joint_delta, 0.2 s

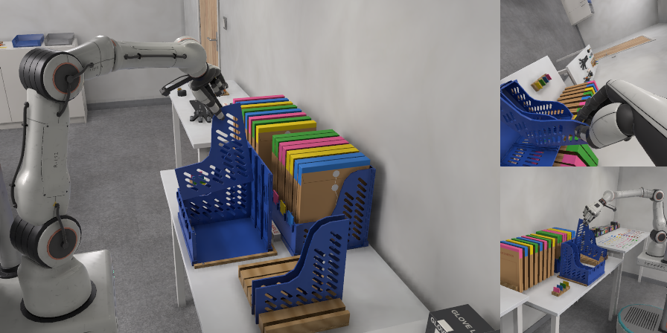R joints -37 7 92 15 42 -88, 566 445 457, 51 4 -86, 0 100 5, 0, tips 21 56 176, 33 76 179, 9 77 178, -15 60 80, -31 60 72. Torso joints 538. Base. Camera 229 -1006 958, 26 87 -42, 96 -29 0

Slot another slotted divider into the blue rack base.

R500505496503498498500t503519494i497489496m499493496r500500500l501500500 B500500500
